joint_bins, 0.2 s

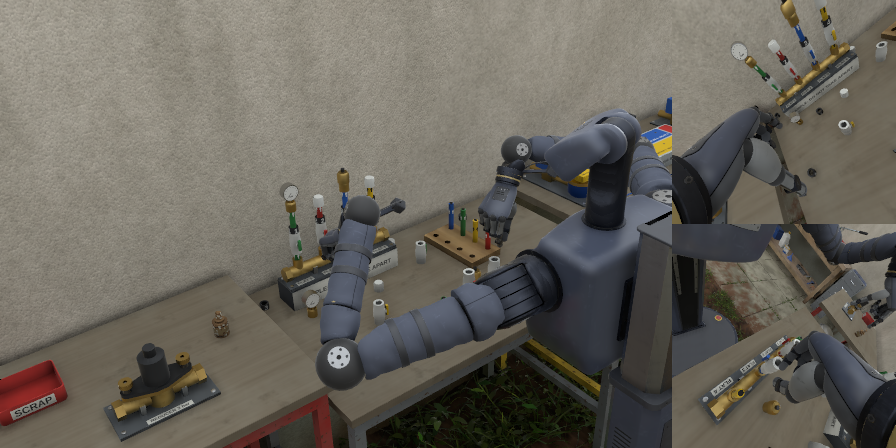R joints 87 44 -78 112 118 -74 -47, 398 -72 183, 0 0 -100, -40 91 0, 4, tips 15 32 124, 16 60 125, 7 43 67, -10 41 60, -21 40 54. L joints 45 71 -16 126 71 -95 39, 456 336 240, 0 0 -100, -100 2 0, 67, tips 15 10 124, 15 -100 125, 6 -44 74, -10 -40 66, -21 -39 60. Torso joints 594. Base. Camera -756 1034 1173, 75 -42 -50, -53 -85 -8

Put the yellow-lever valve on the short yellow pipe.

135 157 129 133 128 132 145 45 128 126 128 128 130 128 128 128 129 128 128 129 128 128 129 125 112 112 130 106 132 134 134 128 123 127 128 132 128 128 128 128 128 128 128 128 128 128 128 128 128 128
